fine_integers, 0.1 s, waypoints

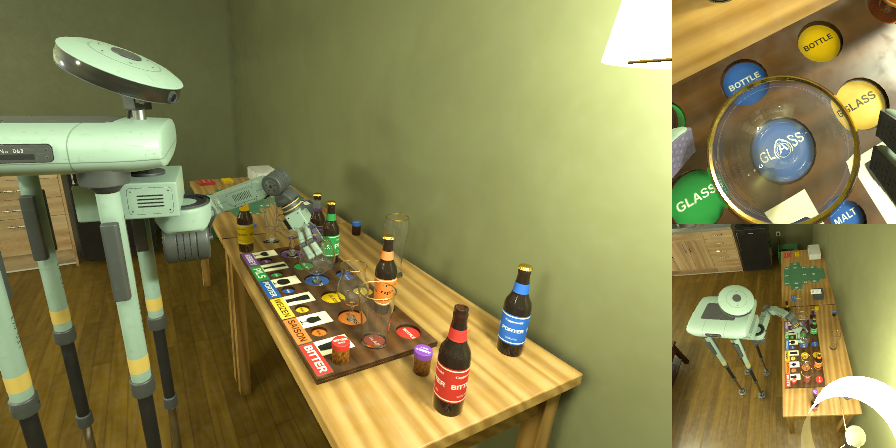R 606 105 130, 50 -20 -85, -37 -93 0, 120. Base. Camera 310 -991 602, 29 90 -33, 95 -30 2
60578,10546,12988,28695,-5424,8304,11994,0,0,0

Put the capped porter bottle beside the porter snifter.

60657,10331,17407,28764,-5368,8239,11996,-33,-10,0
